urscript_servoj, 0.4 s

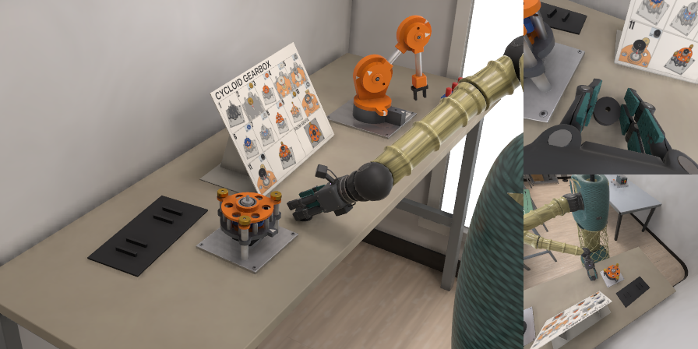R joints 99 61 54 130 14 62 100, 706 -262 884, 80 -1 -60, 0 -100 1, 41. Torso joints 661. Base. Camera -121 1034 1888, 51 -69 -51, -80 -60 1
servoj([1.7207, 1.0574, 0.9420, 2.2709, 0.2459, 1.0827, 1.7464])
rq_move(162)
set_torso([0.661])
set_base([0.000, 0.000, 0.0000])

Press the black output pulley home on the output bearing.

servoj([1.8425, 1.0703, 0.9657, 2.3150, 0.3931, 1.0831, 1.6592])
rq_move(252)
set_base([0.000, 0.000, 0.0004])
